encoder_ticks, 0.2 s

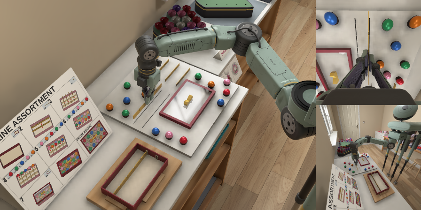R joints 42 98 -87 90 98 -93 -40, 780 36 70, 0 0 -100, 100 -2 0, 1. Torso joints 606. Base. Camera 221 900 1183, 34 -57 -75, -86 -51 0
2523,3160,1054,3072,3159,995,1589,1,606,0,0,2048

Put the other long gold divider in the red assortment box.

2512,3176,1074,3077,3177,975,1607,0,606,0,0,2048
